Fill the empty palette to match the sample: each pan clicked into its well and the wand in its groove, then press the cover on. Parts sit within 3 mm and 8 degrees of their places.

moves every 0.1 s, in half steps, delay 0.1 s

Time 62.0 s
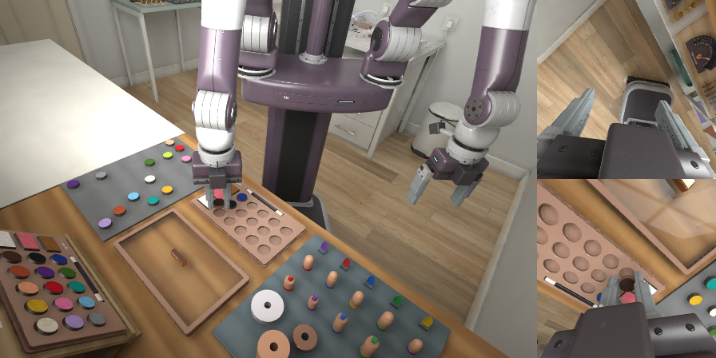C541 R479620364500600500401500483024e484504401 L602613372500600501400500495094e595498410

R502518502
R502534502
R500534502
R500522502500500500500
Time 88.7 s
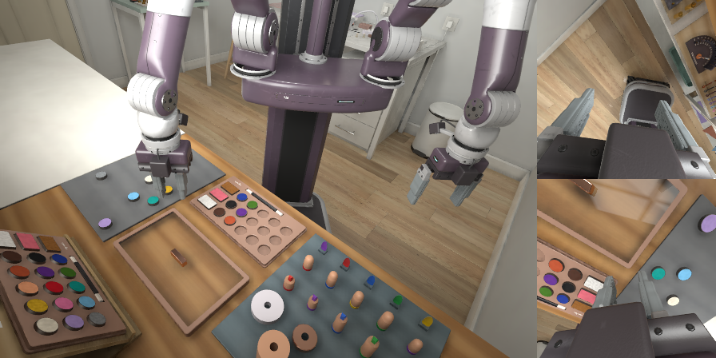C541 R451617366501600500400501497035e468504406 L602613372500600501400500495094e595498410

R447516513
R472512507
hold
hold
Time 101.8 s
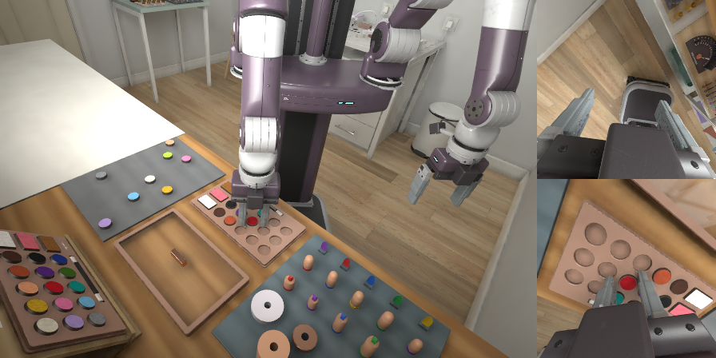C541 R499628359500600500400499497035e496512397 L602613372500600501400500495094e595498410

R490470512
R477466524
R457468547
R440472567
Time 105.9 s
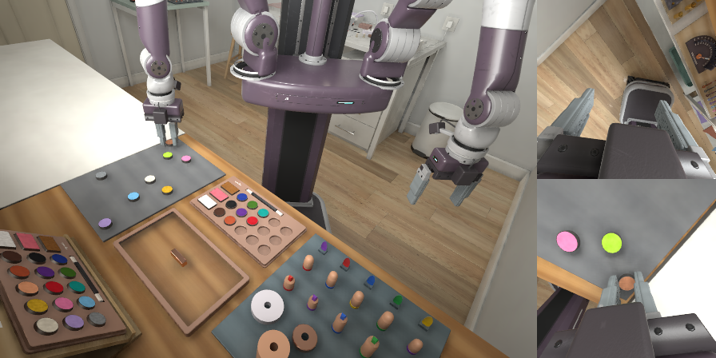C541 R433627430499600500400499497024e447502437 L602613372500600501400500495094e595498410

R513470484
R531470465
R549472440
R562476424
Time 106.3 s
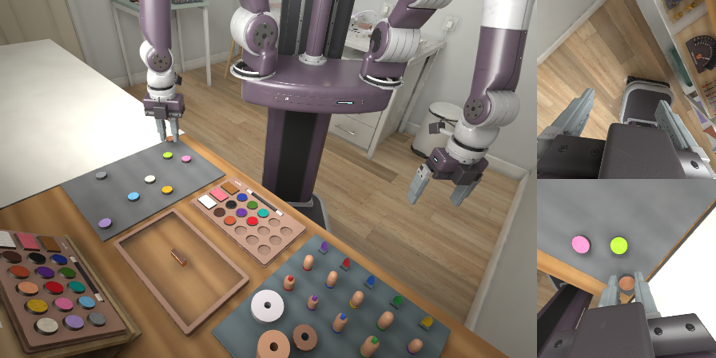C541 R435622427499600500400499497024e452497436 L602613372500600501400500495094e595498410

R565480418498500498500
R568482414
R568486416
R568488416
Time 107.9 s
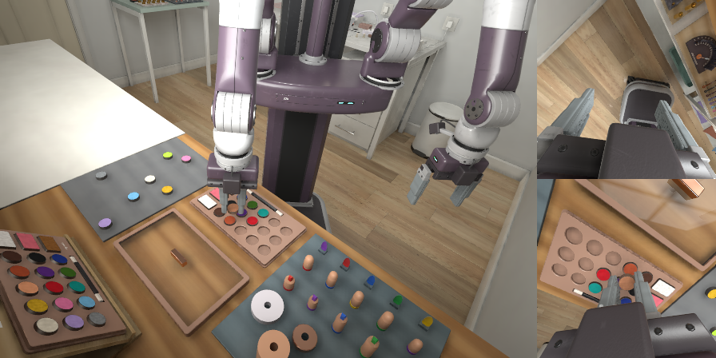C541 R488618359499600501400499497024e490506400 L602613372500600501400500495094e595498410

R513508486
hold
hold
hold
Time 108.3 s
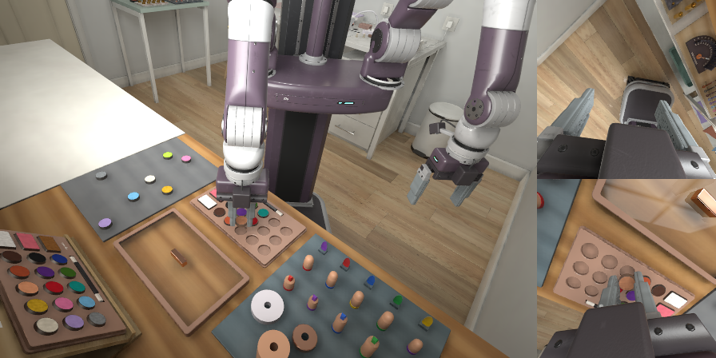C541 R493620353500600500400500497024e492509397 L602613372500600501400500495094e595498410

R500516500
R500534500
R500534500
R500522502
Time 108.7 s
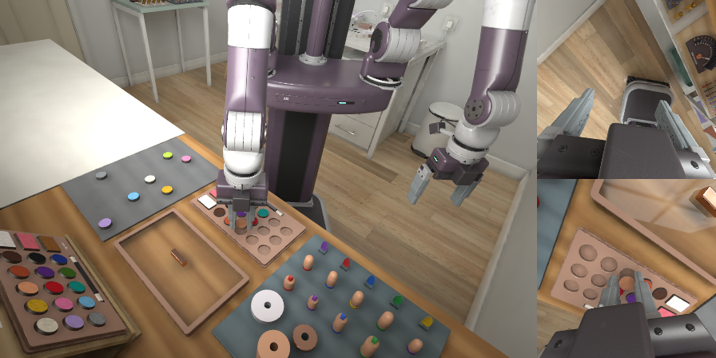C541 R493624353500600500400500497024e492512396 L602613372500600501400500495094e595498410

R500514502
R499514504
hold
hold
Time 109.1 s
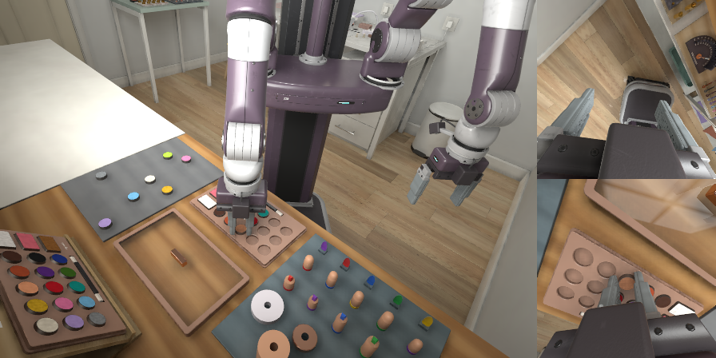C541 R493628353500600500400500497024e492514394 L602613372500600501400500495094e595498410

hold
hold
R502500502500500500514
R502498502500500500511
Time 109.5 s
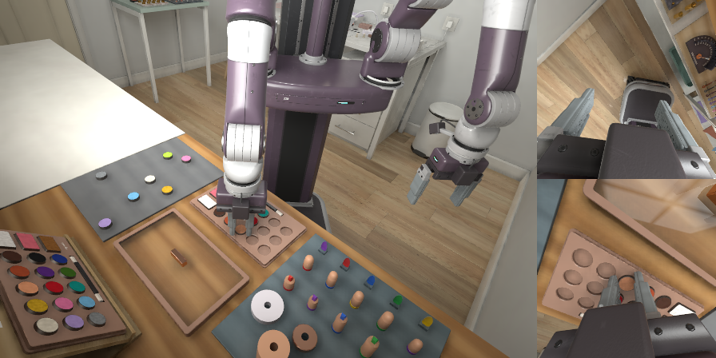C541 R493628353499600500400499497024e492515394 L602613372500600501400500495094e595498410

R500496500
R500494502
R500486502
R497478504
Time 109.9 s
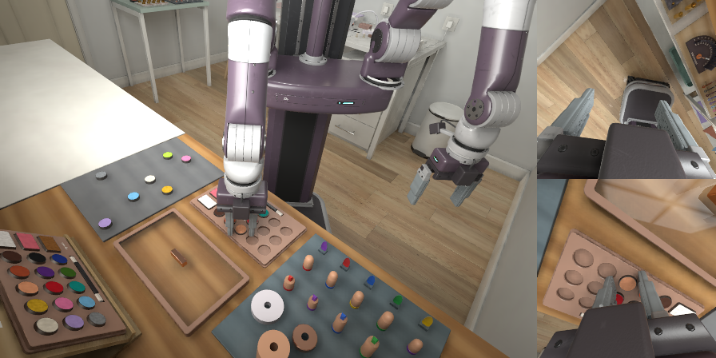C541 R493628353499600500400499497035e493514394 L602613372500600501400500495094e595498410

R485466505
R465458512500498500500
R435460521
R410466529500496498500
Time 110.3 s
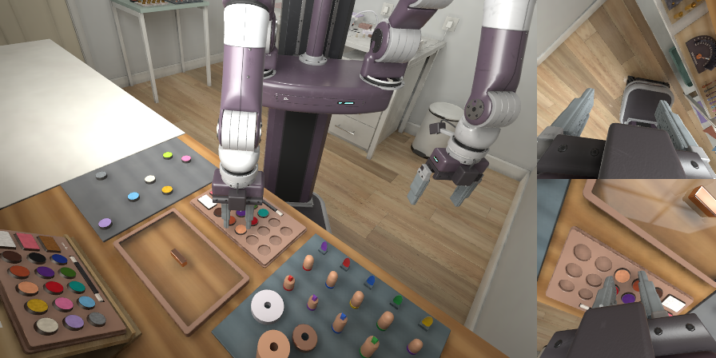C541 R491623353499600500400499497035e490510397 L602613372500600501400500495094e595498410

R394474534
R390478535500498500500
R390486537502498502500
R392492538502496502500
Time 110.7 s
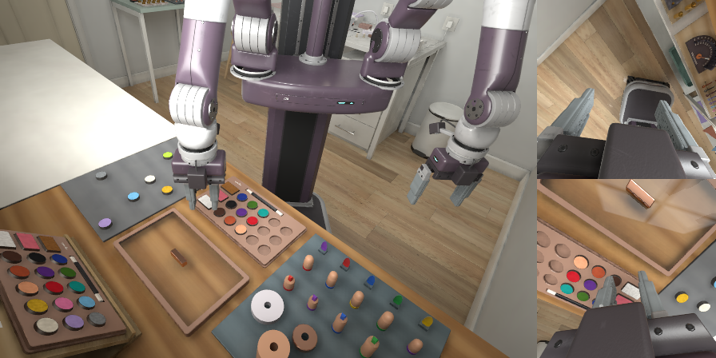C541 R469616360501600499400501494035e478504403 L602613372500600501400500495094e595498410

R390498535
R388502535500496502500
R390508537
R392512536500498502500
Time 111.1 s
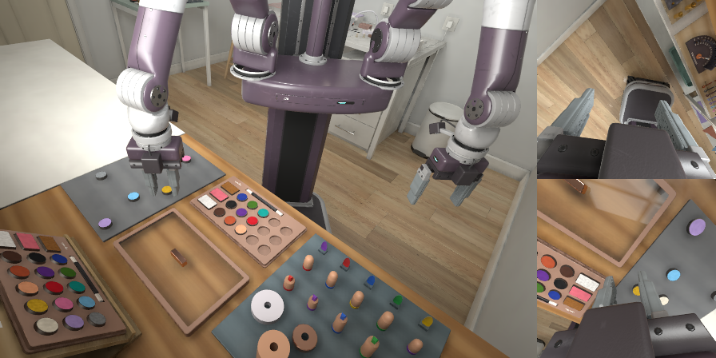C541 R447615367501600500400501492035e466504407 L602613372500600501400500495094e595498410

R414518527500498502500
R437522521
R467516513502498502500
hold
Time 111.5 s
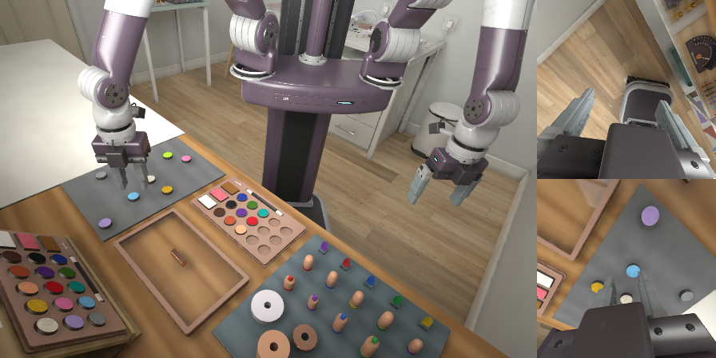C541 R429619373501600499400501490035e455509409 L602613372500600501400500495094e595498410

hold
hold
hold
R500518502
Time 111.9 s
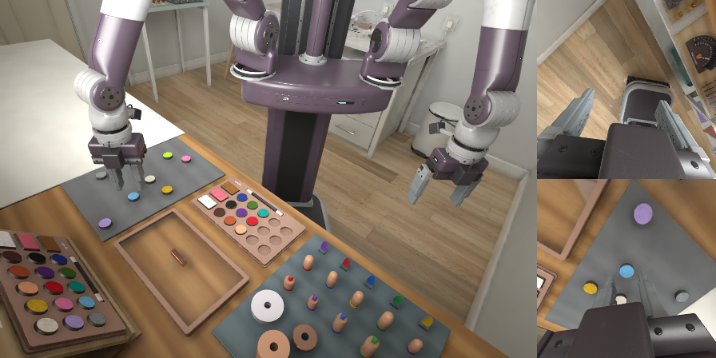C541 R427620373500600500401500490035e454509409 L602613372500600501400500495094e595498410

R500536500
R500536500
R502526502
hold
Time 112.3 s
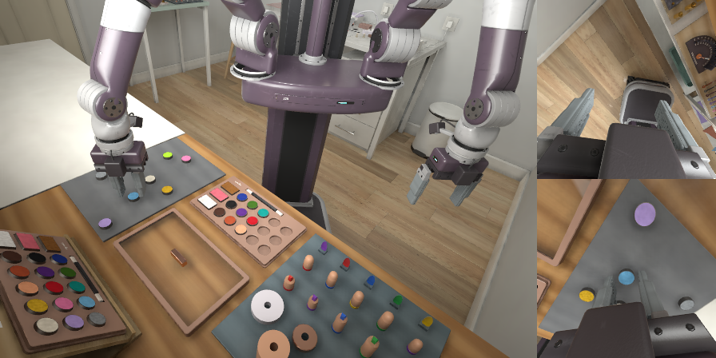C541 R427626373500600500401500490035e453513407 L602613372500600501400500495094e595498410

R502502502
hold
hold
R500498502500500500465
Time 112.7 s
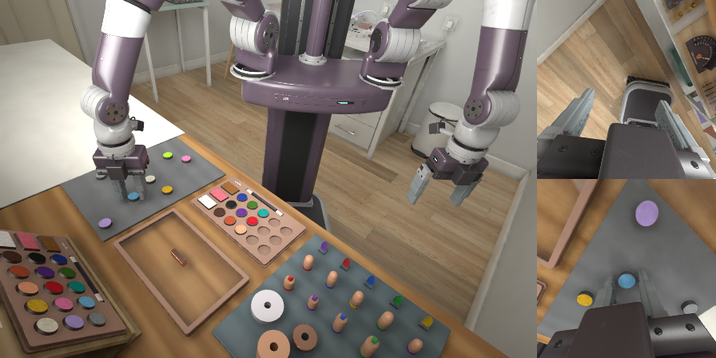C541 R427627373500600500401500490035e452515407 L602613372500600501400500495094e595498410

hold
R502498502
hold
R502492500
R502482500
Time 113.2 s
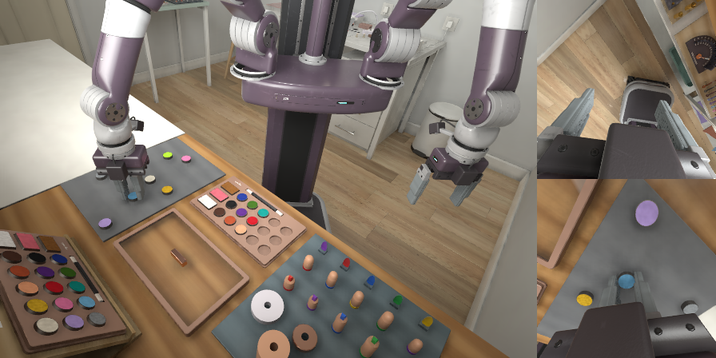C541 R427627373500600500401500490024e452515407 L602613372500600501400500495094e595498410

R508474499
R522468500500498500500
R547466496500496500500
R577468491500496500500
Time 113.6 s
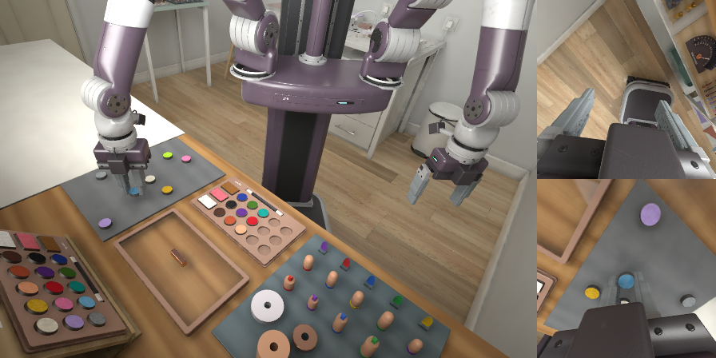C541 R430622373499600500401499489024e454511408 L602613372500600501400500495094e595498410

R596474486500496500500
R604478486500496498500
R606482488500494498500
R606486488
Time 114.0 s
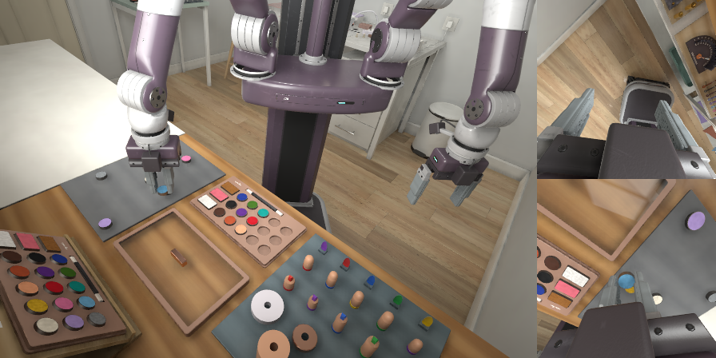C541 R450617370499600500401499486024e466504408 L602613372500600501400500495094e595498410

R604490486500496498500
R606492486500496498500
R606496486500494498500
R606498486498494498500
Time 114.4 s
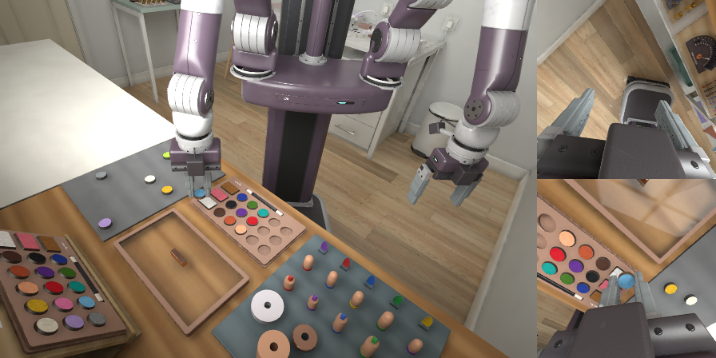C541 R471615367499600500401499483024e478501406 L602613372500600501400500495094e595498410

R606502486
R606506486500496498500
R604510486500494498500
R604512486
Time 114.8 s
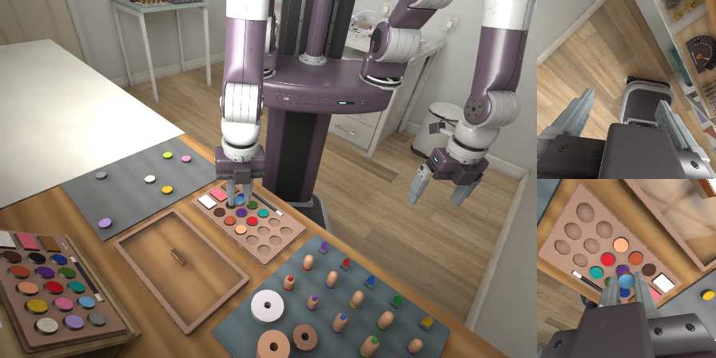C541 R493616364499600500402499479024e491502404 L602613372500600501400500495094e595498410

R593514488498496498500
R575518491498496498500
R545516496
R519508497500498498500
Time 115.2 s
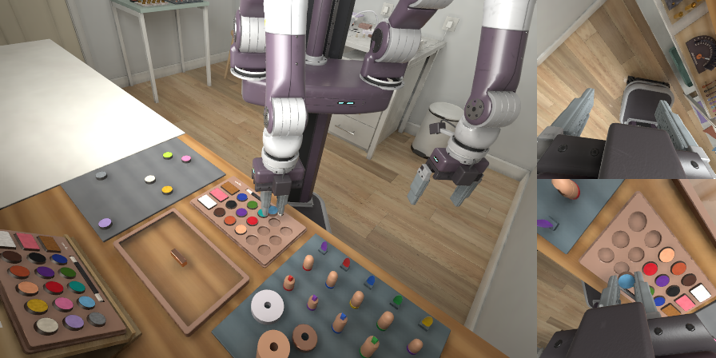C541 R511620361499600500403499477024e502506402 L602613372500600501400500495094e595498410

hold
hold
hold
R499516504
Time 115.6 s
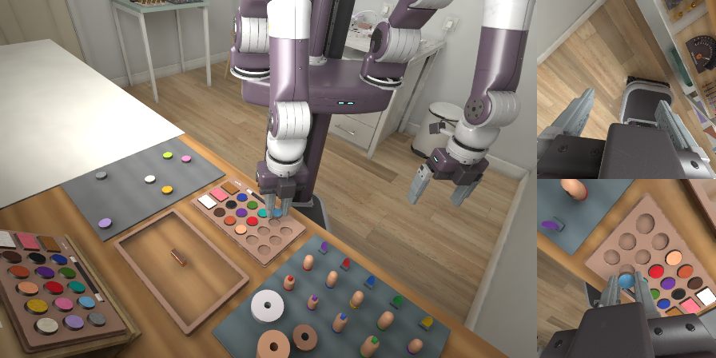C541 R512620361500600500403500476024e503507401 L602613372500600501400500495094e595498410

R499532504
R499534504
R498522502
R498516502
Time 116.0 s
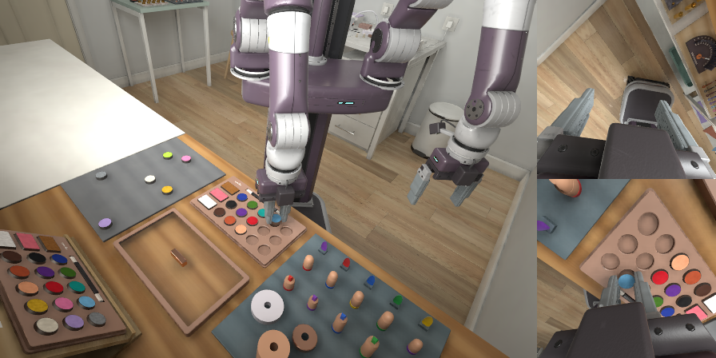C541 R512626361500600500403500476024e504510399 L602613372500600501400500495094e595498410

R500512502
R500508502
hold
hold
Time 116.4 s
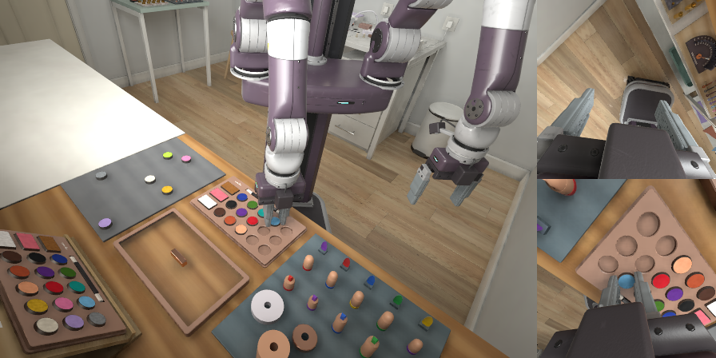C541 R512628361500600500403500476024e504512398 L602613372500600501400500495094e595498410

R502500502500500500514
R502498502500500500511
R500496502
R500494502
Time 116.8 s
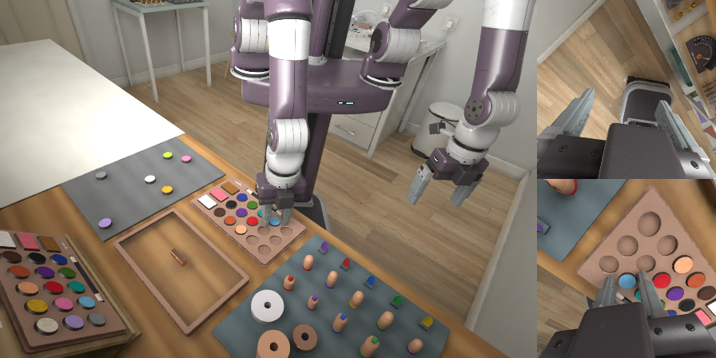C541 R512628361499600500403499476035e504512398 L602614372500600501400500495094e595498410

R500488502
R502482502
R515486505
R531496509
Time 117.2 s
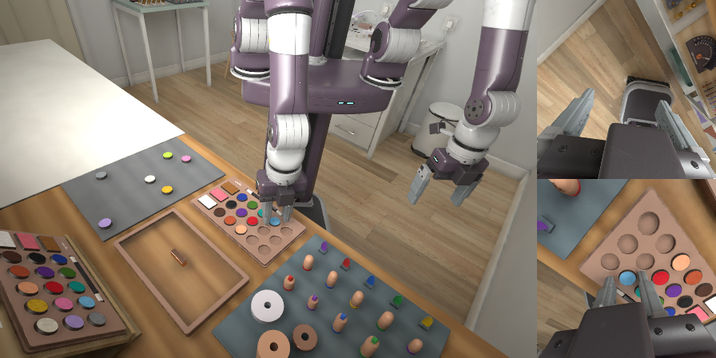C541 R512626362500600500403500476035e504511399 L602613372500600501400500495094e595498410

R525508508
R510514504
R500510502
R500500502
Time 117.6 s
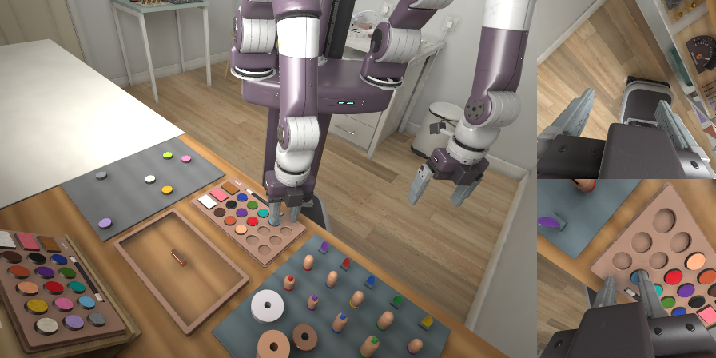C541 R516627362499600500403499476035e507512399 L602613372500600501400500495094e595498410

R500490502
R497476504
R488466510498502498500
R474464520500504500500
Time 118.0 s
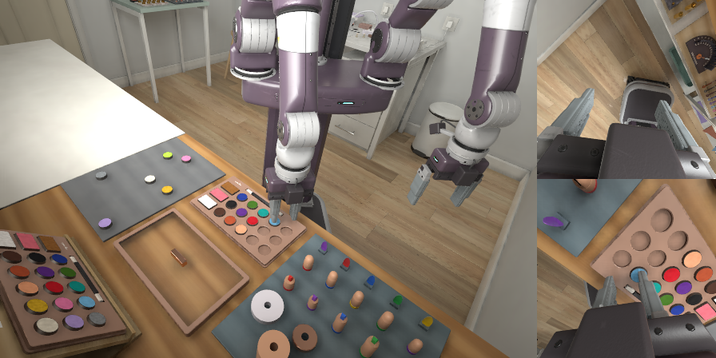C541 R516625363500600500403500476035e507510400 L602614372500600501400500495094e595498410

R449466536500506500500
R430470551500506500500
R418476561500506500500
R416480564502508500500
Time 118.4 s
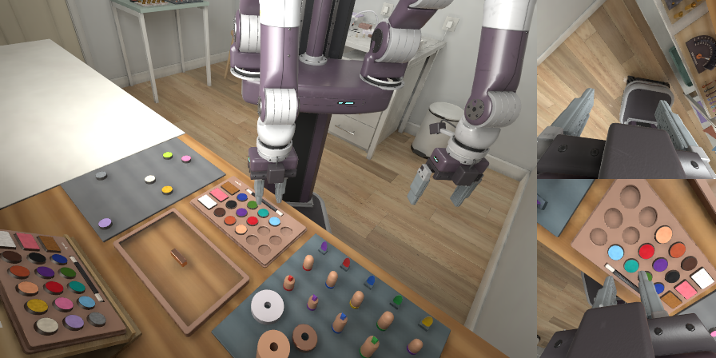C541 R505618371500600499402500480035e501502406 L602613372500600501400500495094e595498410

R416484564502508500500
R416486564502508500500
R416490562500506502500
R416494562502506502500
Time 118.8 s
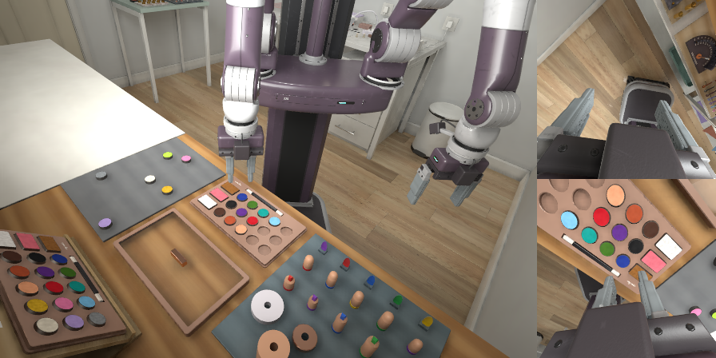C541 R488615384501600499401501485035e490496413 L602613372500600501400500495094e595498410

R416498562502506502500
R418502563502508502500
R418504565502508502500
R416506562500508502500
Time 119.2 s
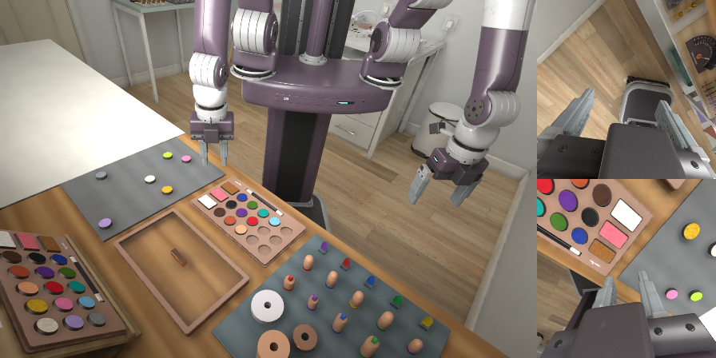C541 R470615396501600499400501490035e479493420 L602613372500600501400500495094e595498410

R416510562500506502500
R418512563502506502500
R434516549502506502500
R451518536502506502500
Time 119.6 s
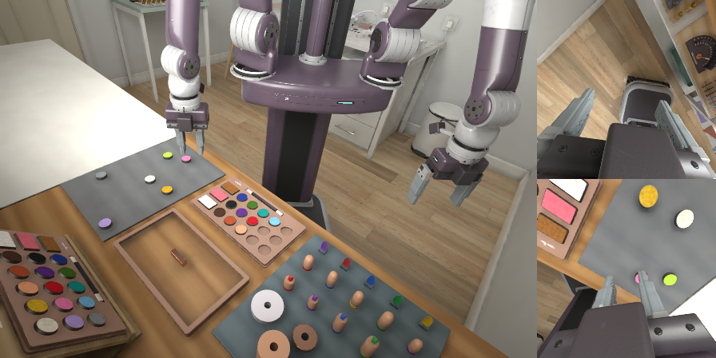C541 R454618408501600499400501495035e467494426 L602613372500600501400500495094e595498410

R474512520
R490504508
hold
hold
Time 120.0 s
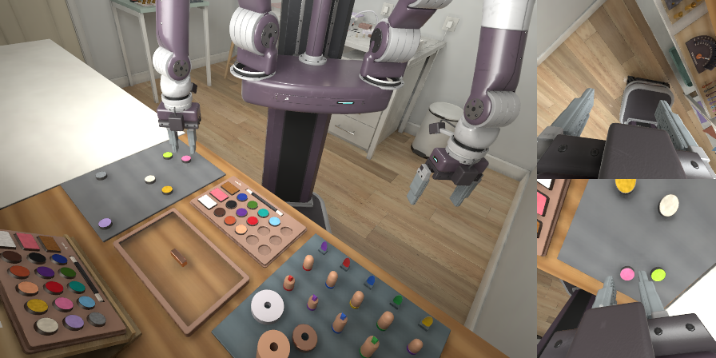C541 R449620412500600500400500497035e462496427 L602613372500600501400500495094e595498410

R499518504
R499538504
R500538502
R502526502
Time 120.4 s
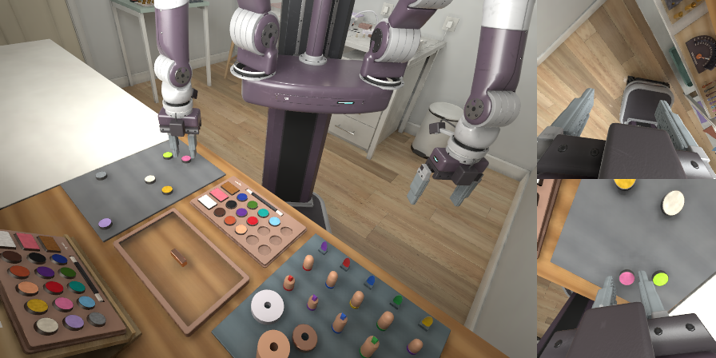C541 R449625412500600500400500497035e460499425 L602613372500600501400500495094e595498410

R502510502
hold
hold
hold
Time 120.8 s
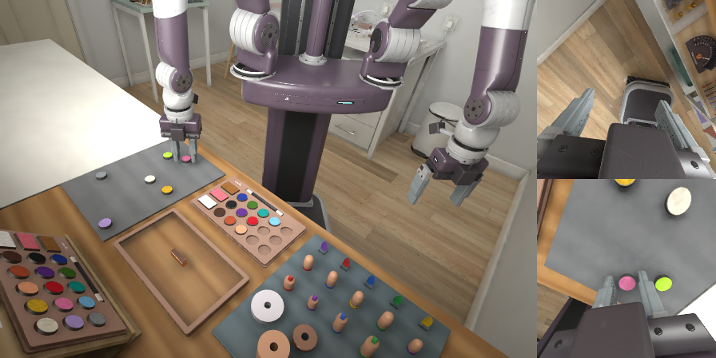C541 R449627412500600500400500497035e458502423 L602613372500600501400500495094e595498410

R500500500500500500465
hold
R502498502
hold
R500496502
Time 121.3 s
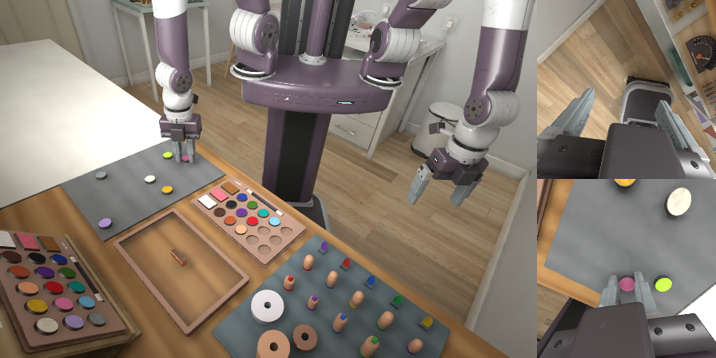C541 R449627412500600500400500497024e458502423 L602613372500600501400500495094e595498410

R500488502
R502480500
R512472492
R522466478
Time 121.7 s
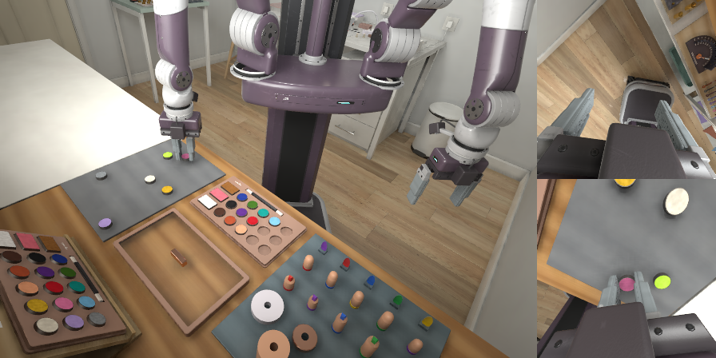C541 R449625412500600500400500497024e459500424 L602613372500600501400500495094e595498410

R542468459
R559472441
R567476431
R572480427
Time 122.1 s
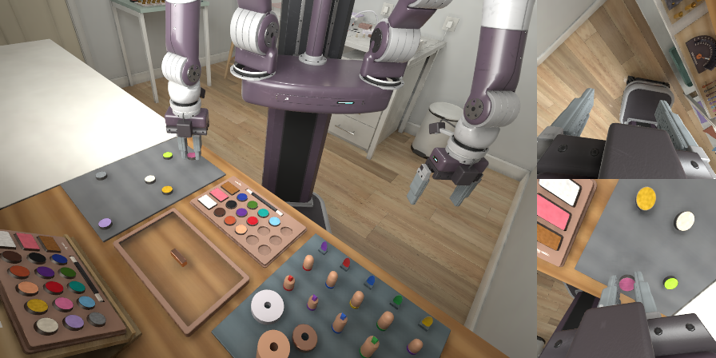C541 R457619404499600500400499497024e468496422 L602613372500600501400500495094e595498410

R571484429
R571488429
R572492427
R572494427
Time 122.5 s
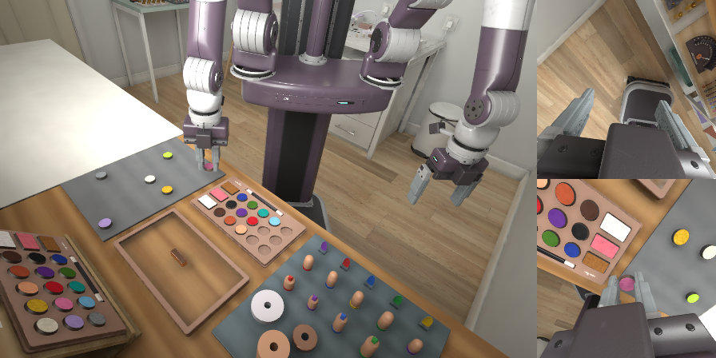C541 R471616389499600500400499497024e479495416 L602613372500600501400500495094e595498410

R572498427
R571502429
R571504429
R570506427
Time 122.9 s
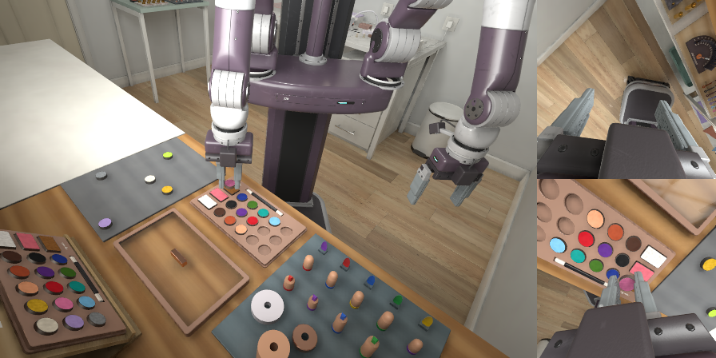C541 R486616374499600501400499497024e488498409 L602613372500600501400500495094e595498410

R572510427498500500500
R569514429
R557518443
R540518460
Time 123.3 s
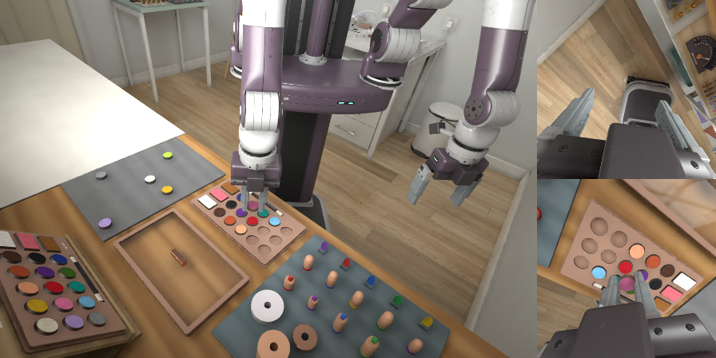C541 R500618359499600501400499497024e497505401 L602613372500600501400500495094e595498410

R520512479
R507504493
hold
hold
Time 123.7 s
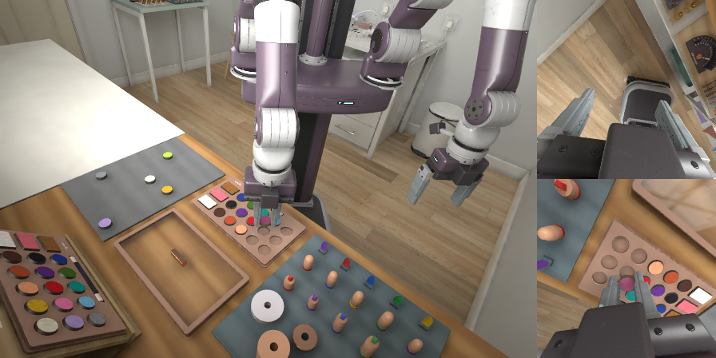C541 R506620353500600500400500497024e500509398 L602613372500600501400500495094e595498410

R500518502
R500536500
R500534500
R500522500
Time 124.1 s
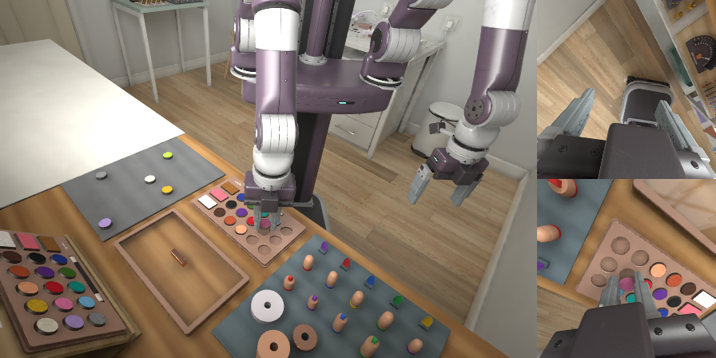C541 R506624353500600500400500497024e500512396 L602613372500600501400500495094e595498410

R500514502
R500512502
R500510502
hold
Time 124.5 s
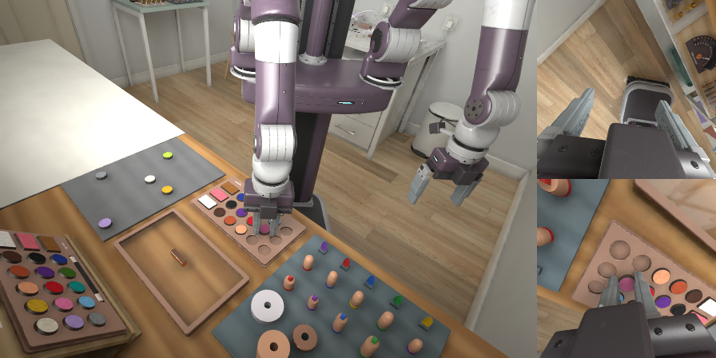C541 R506628353500600500400500497024e500515395 L602613372500600501400500495094e595498410

hold
R502500502500500500514
R502498502500500500511
R502496502
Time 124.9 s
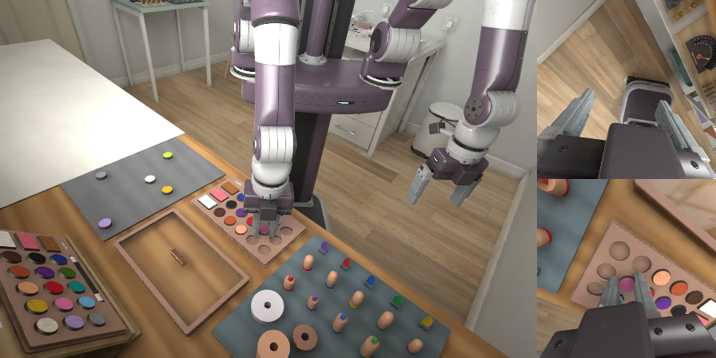C541 R506628353500600500400500497026e500515394 L602613372500600501400500495094e595498410

hold
R498488502
R502482502
R517486507
